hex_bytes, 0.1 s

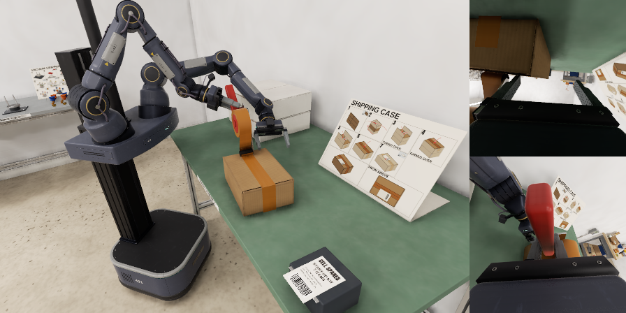R -25 350 1067, 90 40 -19, 18 -73 -66, 22. L 116 506 997, 8 44 -89, 99 4 11, 110. Base. Camera 621, -4 48 88, 100 9 0

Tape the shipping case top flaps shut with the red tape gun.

84676A7C67C581079DFED800800800800800800000800800800
